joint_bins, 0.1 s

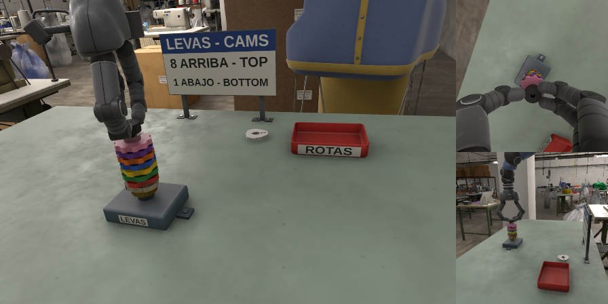R joints 127 8 -144 85 -45 41 -59, 890 -80 149, -1 0 -100, -72 -70 0, 21, tips 0 -23 158, 15 19 159, -15 23 160. Torso joints 623. Camera 1140 293 315, -70 -54 -46, -58 81 -8

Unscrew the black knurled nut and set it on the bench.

129 128 126 129 132 128 94 10 128 128 128 128 128 128 128 128 128 129
